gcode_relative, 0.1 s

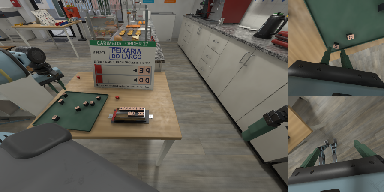R 400 -220 215, 0 0 -100, 0 -100 0, 110. L 401 674 63, 1 0 -100, -97 24 -1, 30. Base. Camera 209 33 448, 64 29 -71, 41 -91 0

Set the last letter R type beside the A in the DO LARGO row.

G4 P0
